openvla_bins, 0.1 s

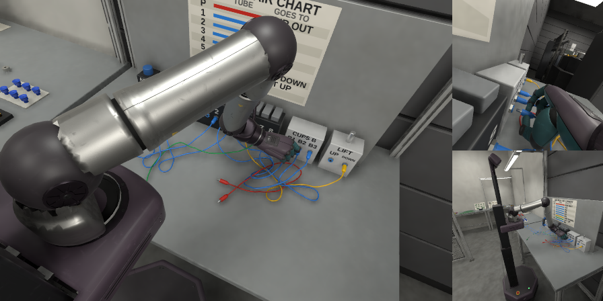R 205 12 869, 42 45 79, 84 13 -53, 2, tips 19 34 106, 20 55 108, 6 45 62, -10 43 56, -22 42 51. Base. Camera 1584, 7 -65 -76

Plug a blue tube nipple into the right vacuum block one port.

128 126 129 128 128 128 0 128 128 128 128 128 128 128 128 128 128 128 128 128 128 128 128 128 128
